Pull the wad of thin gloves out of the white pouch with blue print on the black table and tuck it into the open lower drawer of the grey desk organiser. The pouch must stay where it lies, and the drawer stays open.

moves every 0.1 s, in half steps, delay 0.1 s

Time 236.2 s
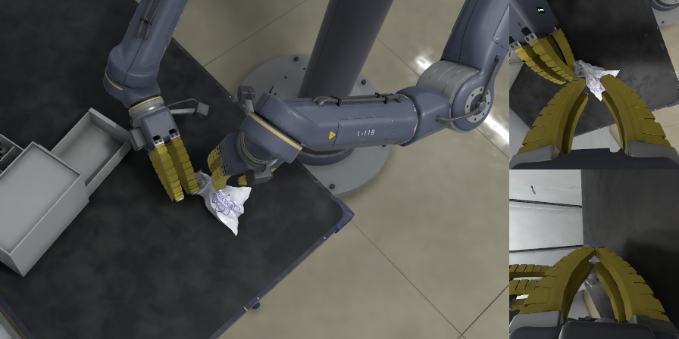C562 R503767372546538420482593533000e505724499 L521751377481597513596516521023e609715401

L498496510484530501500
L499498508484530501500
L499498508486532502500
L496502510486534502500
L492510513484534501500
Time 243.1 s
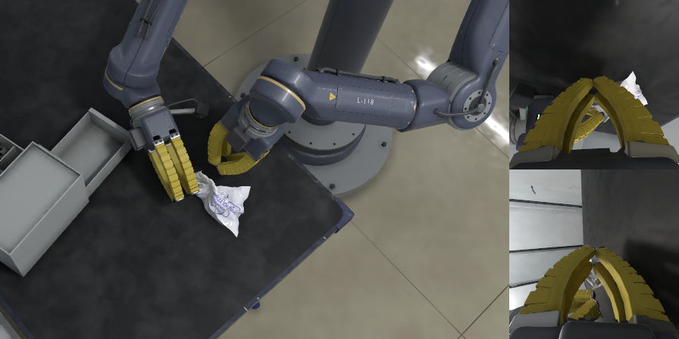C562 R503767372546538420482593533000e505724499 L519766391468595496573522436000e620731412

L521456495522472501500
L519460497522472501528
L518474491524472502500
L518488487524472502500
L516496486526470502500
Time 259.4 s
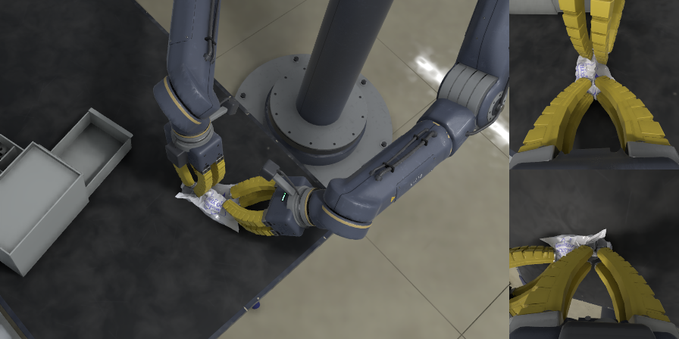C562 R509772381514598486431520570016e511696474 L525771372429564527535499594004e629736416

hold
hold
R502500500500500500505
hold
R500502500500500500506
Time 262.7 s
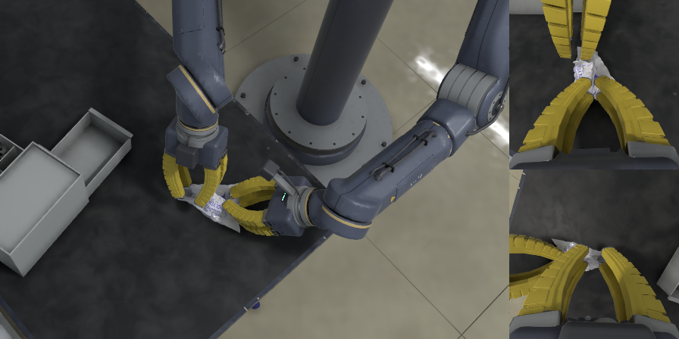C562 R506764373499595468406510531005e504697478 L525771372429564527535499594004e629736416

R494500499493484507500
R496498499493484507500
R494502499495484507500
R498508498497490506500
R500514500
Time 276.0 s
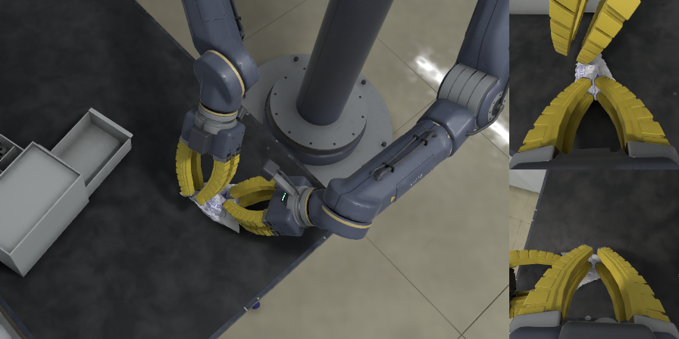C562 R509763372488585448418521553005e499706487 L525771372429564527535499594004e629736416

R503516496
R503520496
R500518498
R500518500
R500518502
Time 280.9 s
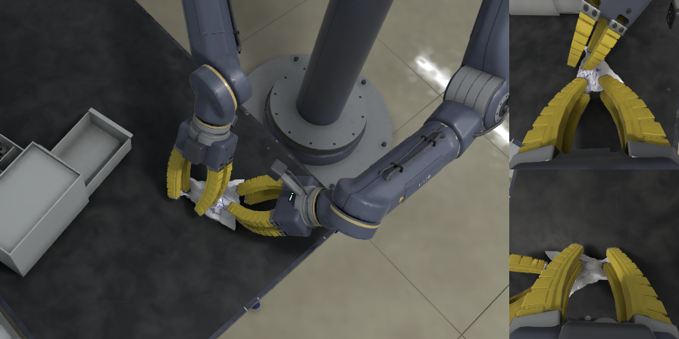C562 R506773374486589456416513553037e504706484 L528768371429564527535500594017e632735415

R498508500520498503504 L509492497
R500508498518498503512
R498506502
R495504503
R495504503
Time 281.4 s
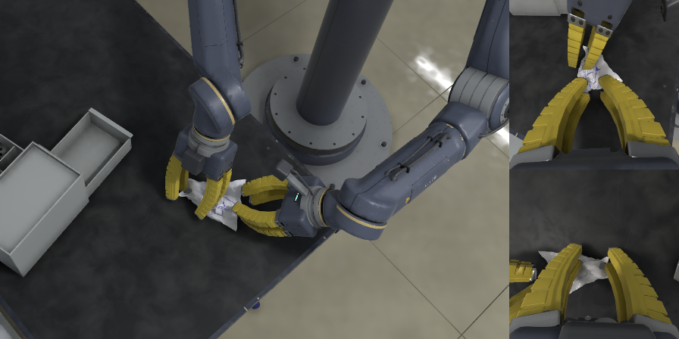C562 R505773374486593467416506553046e509702478 L529767371429564527535499594017e633735414

R498504502
R498504502
hold
hold
hold
R500504502502504502495
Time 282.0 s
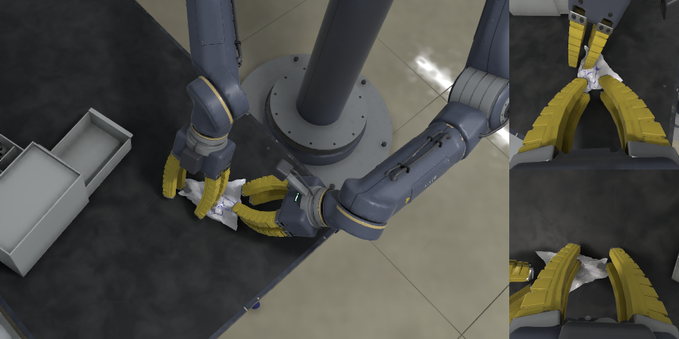C562 R505773374486593467416506553047e508702478 L529767370429564527535499594017e633735414

R502502502502506502490
R502502500502506502500
R504502499502506502490
R507502497501506504490
R504502499499506504490
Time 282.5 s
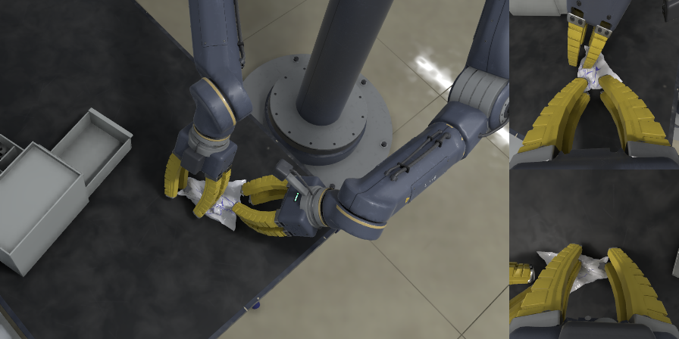C562 R506773374483593469418504558036e511701477 L529767370429564527535499594017e633735414

R504502499500504502490
R505502497
R505502495500502500497
R505502497
R505502497
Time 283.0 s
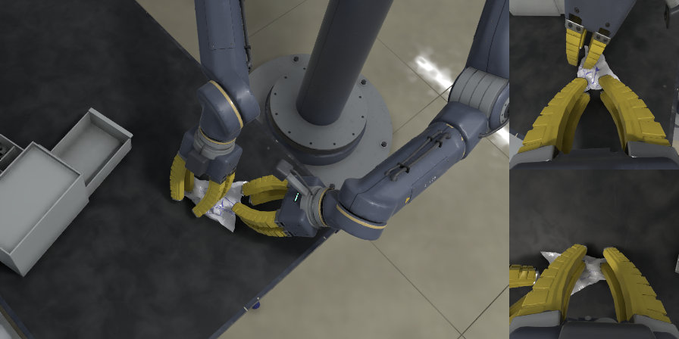C562 R506773373482593469420504560026e512701476 L529767370429564527535499594017e633735414

hold
hold
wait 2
R502502500500500500492
R502502498
hold
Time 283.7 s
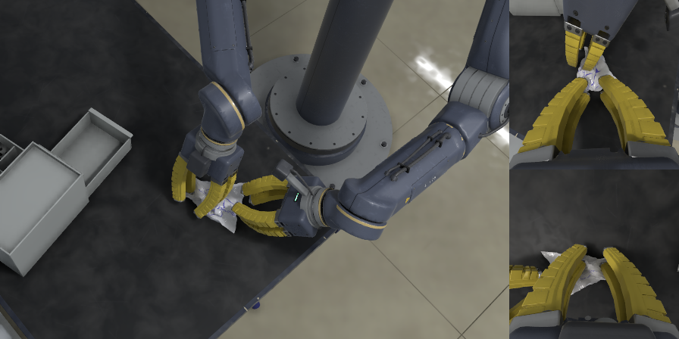C562 R507773373482593469420504560023e513701475 L529767370429564527535499594017e633735414

hold
hold
hold
R500500500500500502492
R502500498
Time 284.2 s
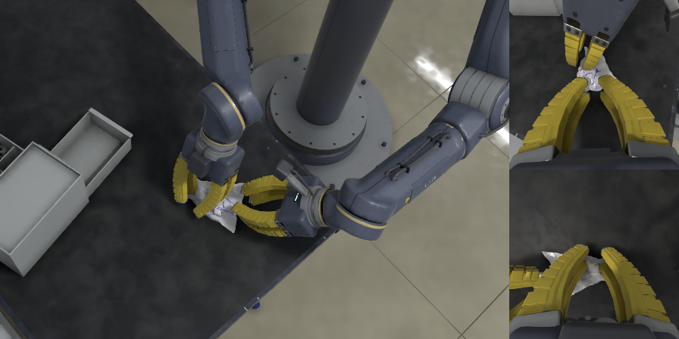C562 R507773373481593469420504560014e513701475 L529767370429564527535499594017e633735414

R505500497500500500493
R507500495500500500493
R507500495500500500495
R507500495
R505500495
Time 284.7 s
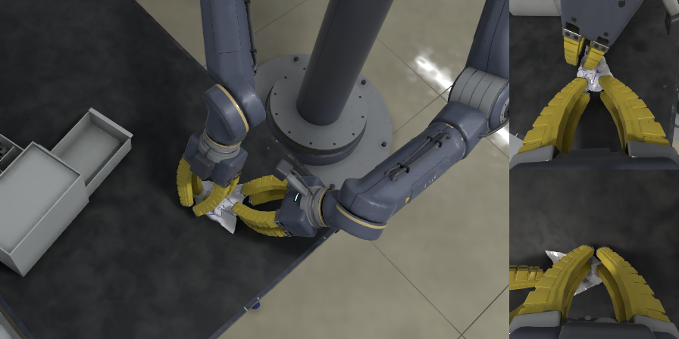C562 R509773372481593469420504560003e515700474 L529767370429564527535499594017e633735414

R505500495
hold
R502500500500500500490
hold
R500502500
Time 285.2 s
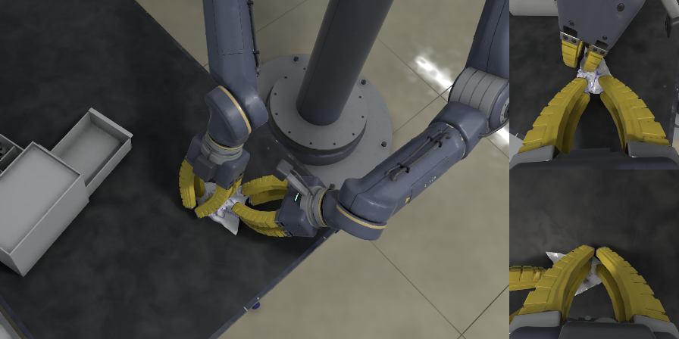C562 R509773371481593469420504560002e515700474 L529767370429564527535499594017e633735414

hold
hold
hold
L509492497491508505500
L515486494480514509500
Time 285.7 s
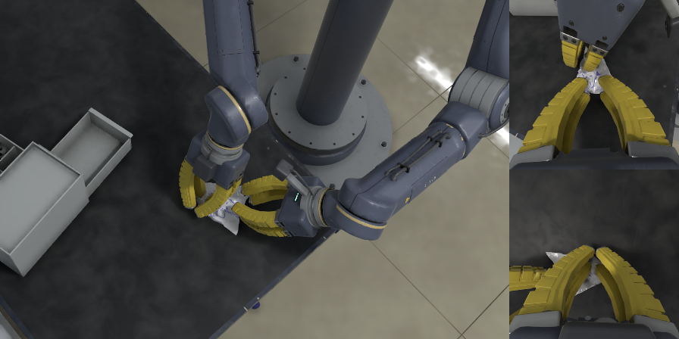C562 R509773371481593469420504560002e516700474 L530766370428564527538504592017e634735414

L519482493476518512500
L517484493476518512500
L517482493476518512500
L519484493476518512500
R500498500 L519484493476520512500
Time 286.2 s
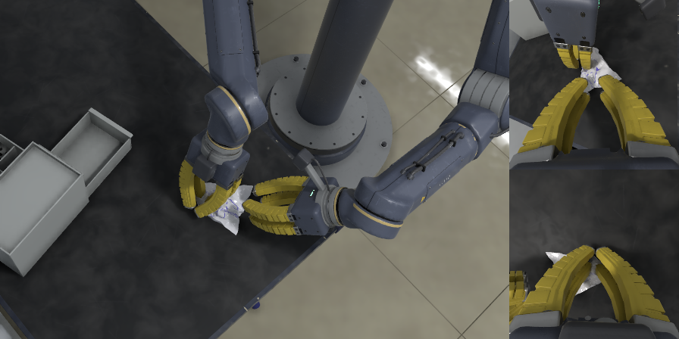C562 R509773371482593469420504560002e516700474 L535762369426562525549526583017e639735414

R500494500 L517484495474520512515e512504504
R498494500497500493500 L509488495474520512500e503506509
R498496500494500485500 L502496500474520512500
R500498500493500481500 L498498500472520514500
R500496500493500479500 L500498500472520514500
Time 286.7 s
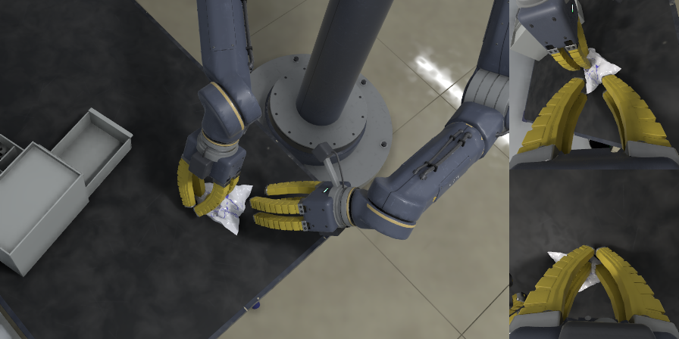C562 R509772371490594466421514560001e512701476 L537760368423559524559552562033e640737416

R500498500491500478500 L500498500472522514500
R500498500491500478500 L498498502472522514500
R500498500491500480500 L498498502472522514500
R500496498493498481500 L498498502472520514500
R500498500493500481500 L498498500472520514500
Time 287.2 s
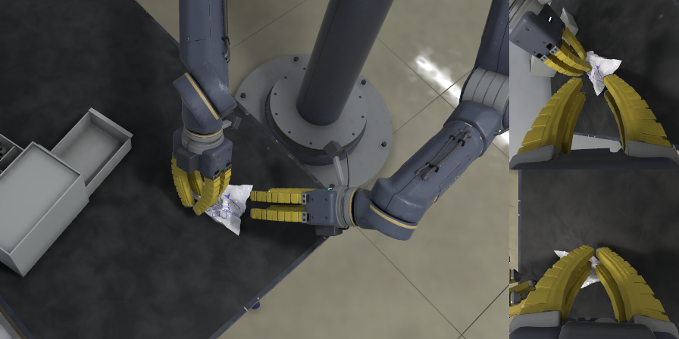C562 R509771371507591460424532557001e507704480 L537759368420556524561572534033e640738418

R500498502493500481500 L498498502472522514500e490506511
R500498502491500480500 L500498500472522514500e489506508
R500496498491500480500 L498498500473522514500
R498498500496500487500 L500498500472520514500
R498500500499500494500 L498498502472520514500
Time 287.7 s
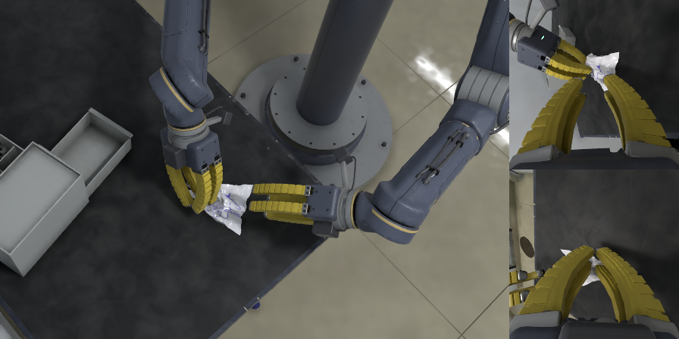C562 R509771371520587455430545556001e505706483 L536759368419552526555583506033e638739419

R500500500 L500498502472522514500
L498498502474520512500
L498498500483512507500
hold
hold
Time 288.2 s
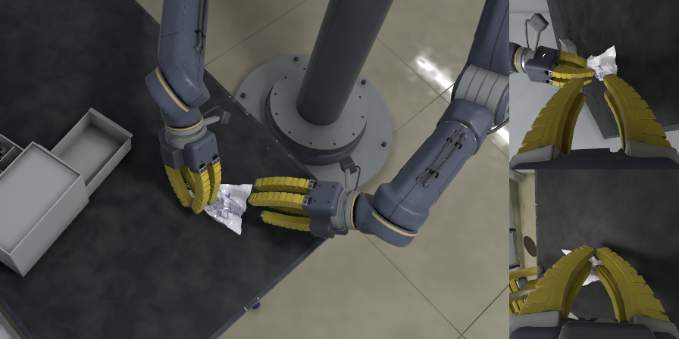C562 R509771371520587455430545555001e505706483 L536758368418550527548586484033e637739420

L500502500500500500500
L500500500
hold
R500498500
R500486498
R500472498
R500464498
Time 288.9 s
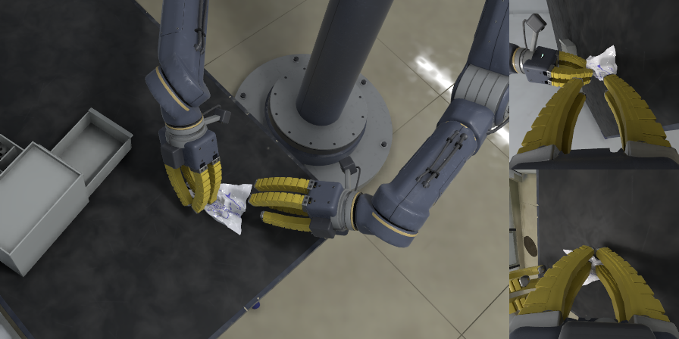C562 R509767371520587455430545556001e504705483 L536758368418550527548586484033e637739420

R502462498e482484501
R503462496
R501462496
R501464496
R501464496
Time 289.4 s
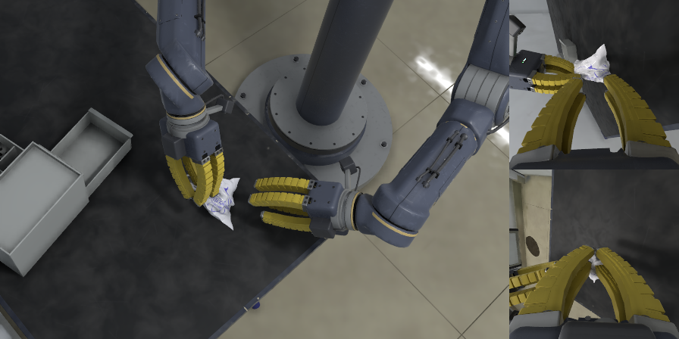C562 R510758370520587455430545556001e500702483 L536758368418550527548586484033e637739420

R500464498
R500466498
R500478498
R502490498
hold
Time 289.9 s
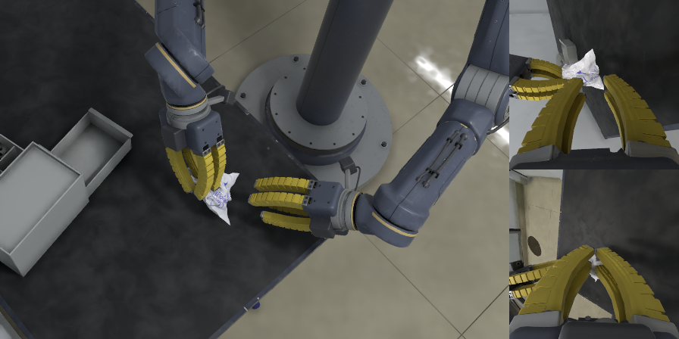C562 R510752370520587455430545556001e498699483 L536758368418550527548586484033e637739420

hold
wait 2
L503500507512490504500
L506500513521478509500
L507502519524472512500e516536555
L505500519524472512500e511534556
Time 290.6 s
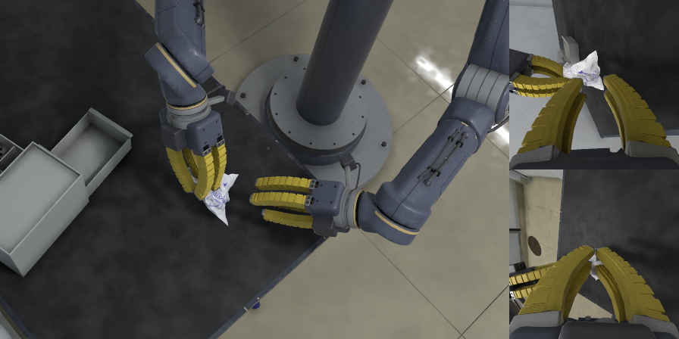C562 R510752370520587455430545555001e498699483 L537758370414545523545589496033e639744426

L503500519525474510500e509532556
L505498517525474510500
L505500519525474510500
L507500517524472512500
L505500517524472512500
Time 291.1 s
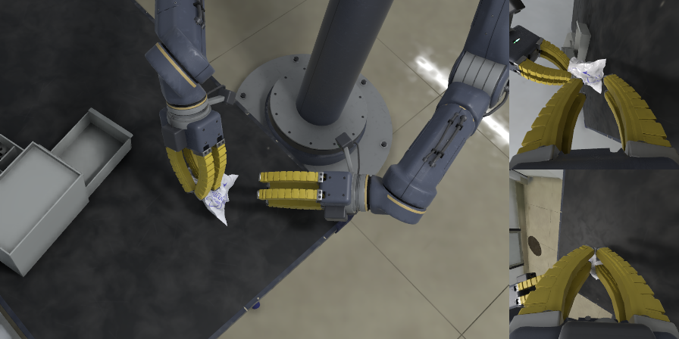C562 R510752370520587455430545555001e498699483 L538758375406533510535590526033e642751441

L505500517526472512500
L505500517527472510500
L505500517525472510500e491522571
L505500517525474510500e484520572
L505500517524474512500
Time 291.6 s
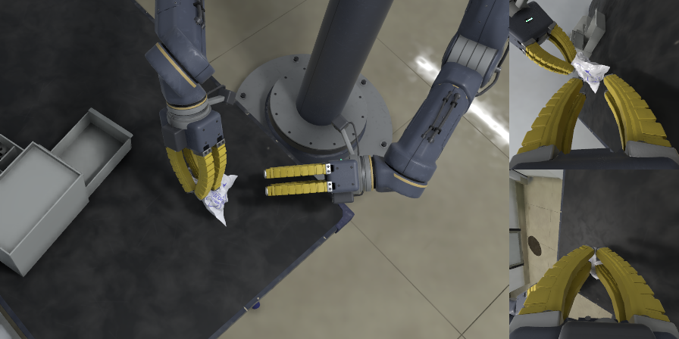C562 R510752370520587455430545555001e498699483 L540758379403523493516584552033e641757458

L507500517524472512500
L505500517523474510500
L504500511515484506500e518504525
L502498502e558496479
Le579490452
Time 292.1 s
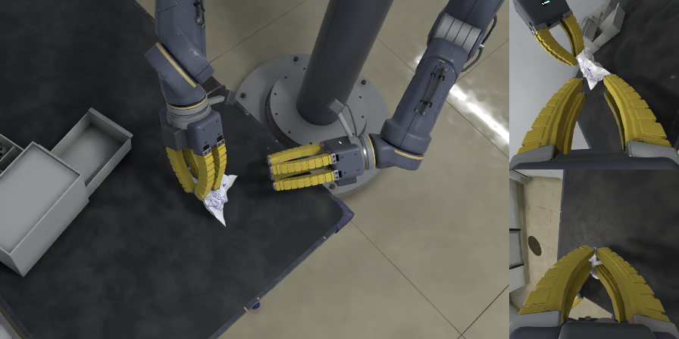C562 R510752370520587455430545556001e498699483 L541758382404518478499573568033e644759467

Le577486445
Le574480441
L500502500500500500500e571476438
Le565472437
Le561468435
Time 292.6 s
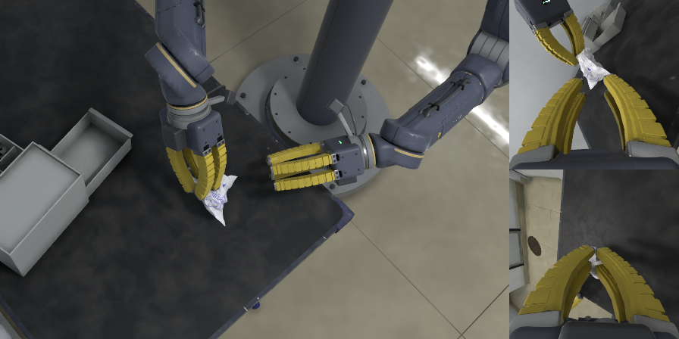C562 R510752370520587455430545556001e498699483 L541758382404519478499573568033e662754453

Le555464434
Le549462433
Le543460434
Le537458435
Le532458438
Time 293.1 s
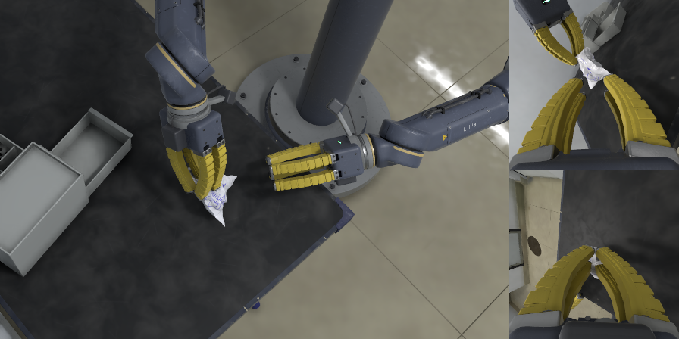C562 R510752370520587455430545556001e498699483 L541758382404519478498573568033e674744436

Le525460443
Le520464451
Le515468458
Le510472465
Le507476471
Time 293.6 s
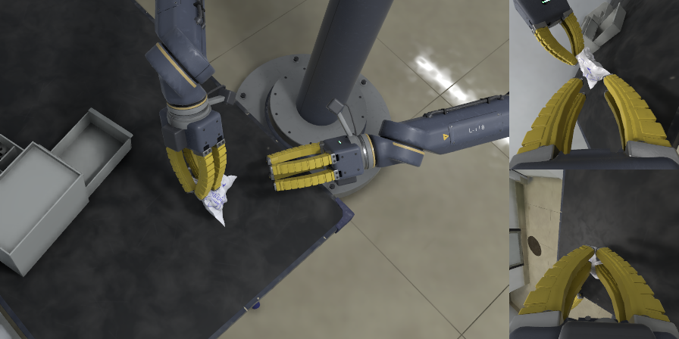C562 R510752370520587455430545556001e498699483 L541758382404518478498573568033e678736425

Le506480477
Le505484481
hold
Le504490488
hold
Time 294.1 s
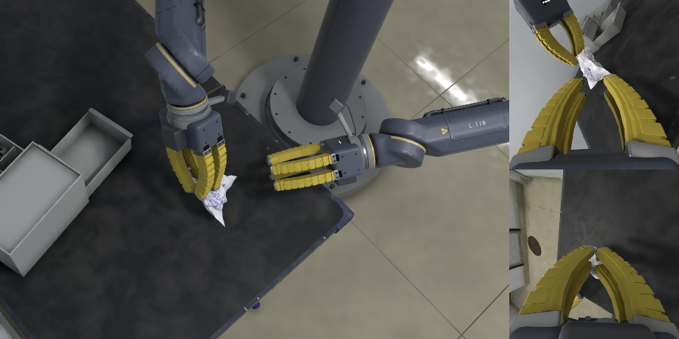C562 R510752370520587455430545555001e498699483 L541758382404518478498573568033e679732421

Le502490488
hold
L498500502502498500490e498502502
L491502505512488504500e488536541
L485504508519478509500e473566581
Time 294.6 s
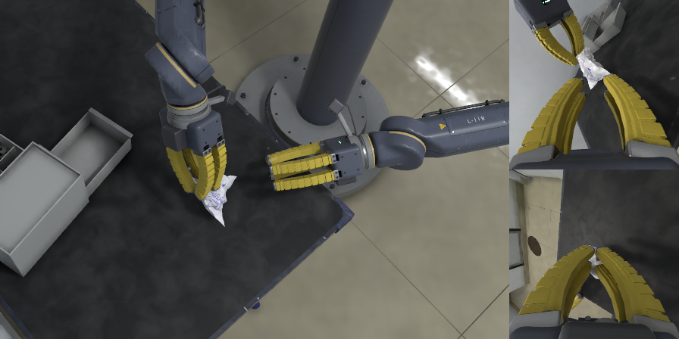C562 R510752370520587455430545555001e498699483 L540758383405518476496571570033e678734422

L480506511523474510500e459580605
L482506509523474510500e450578614
L482506509523474510500
L483506507523472510500
L482506509525472510500
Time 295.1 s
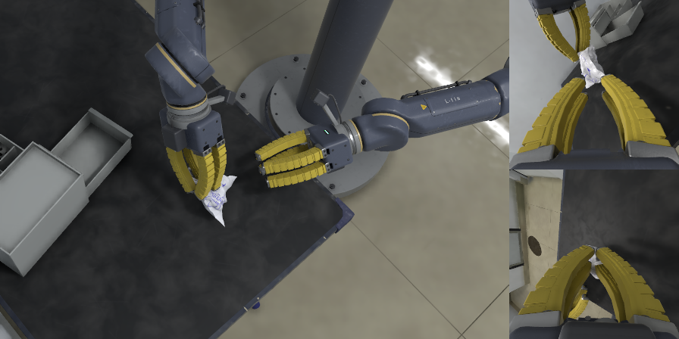C562 R510752370520587455430545555001e498699483 L536759385410517461476557579025e665751448

L482506509525472510500
L482506509523474510500
L480506509523474510500
L480506509523474510500
L482506509523472510500
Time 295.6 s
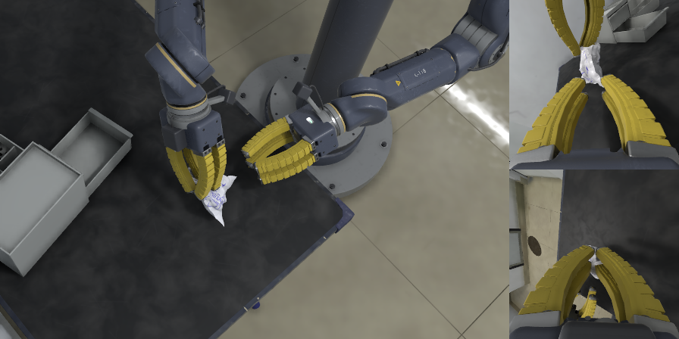C562 R510752370520587455430545555001e498699483 L531761387420520443452534581025e644760476

L482506509523472510500
L484506510521476507500e410490583
L489504506512486504500
hold
hold
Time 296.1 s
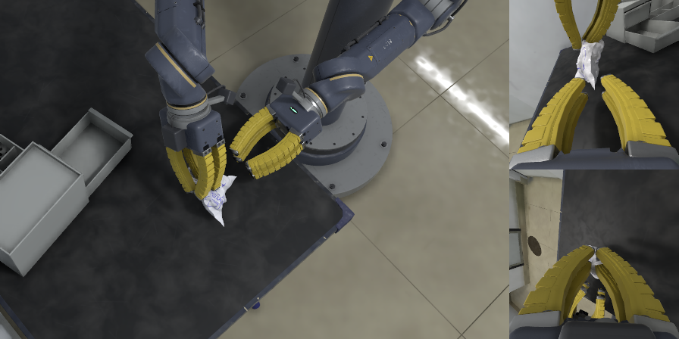C562 R510752370520587455430545555001e498699483 L528762389428524434438521575025e627759492

hold
L491502491
L480506483
L475510478
L479510480502500500491
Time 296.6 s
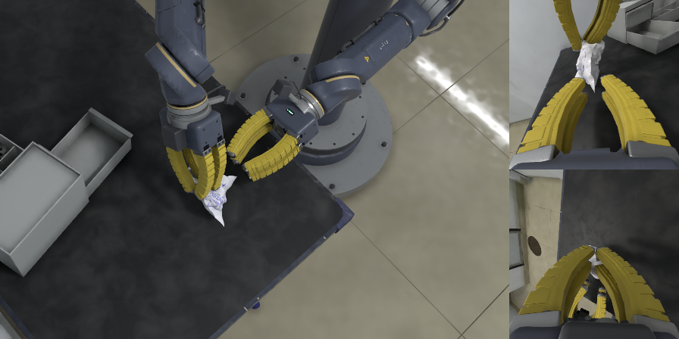C562 R510752370520587455430545556001e498699483 L525763387428524434438521575025e624758489

L483506481
L486506486
L491502493
hold
hold
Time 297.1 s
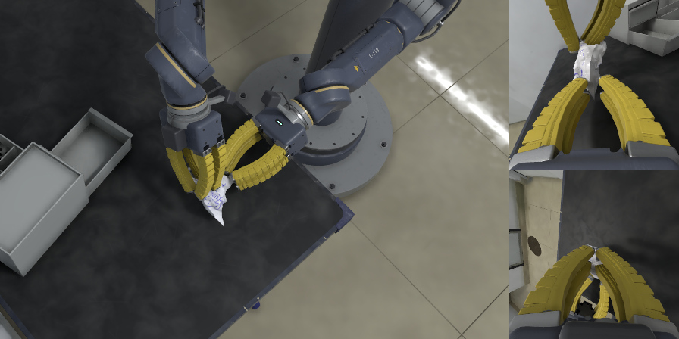C562 R510752370520587455430545555001e498699483 L522765383428524435438520576017e621758486

L500502500500500500482
hold
L500500500
hold
hold
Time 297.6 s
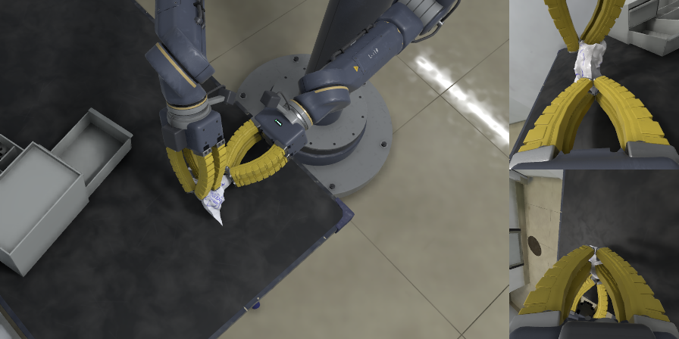C562 R510752370520587455430545555001e498699483 L522765383428524435438520576000e621758486

hold
hold
hold
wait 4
R500500500502504498500 L502500498500504500500
R498498500505506495500 L505500497500510500500
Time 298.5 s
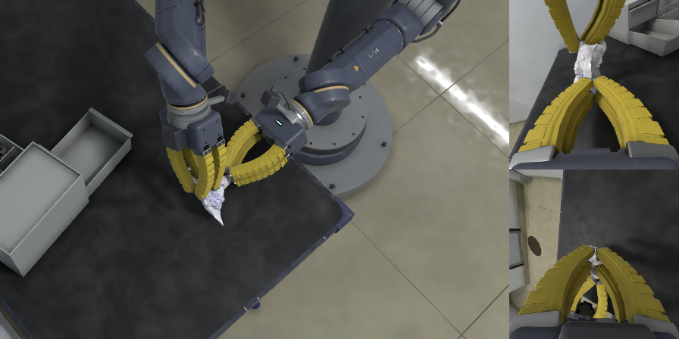C562 R510752370520587455432545557001e499699483 L522765383427524436439520577000e622758486

R500496498507510493500 L507500493500514500500e544506454
R500496498509512493500 L507498493500518500500e549506447
R500498500509512491500 L509498493500520500500e551502443
R498500502510512489500 L511498492500522500500e554500438
R500498502510514489500 L509498491500522500500e555496434
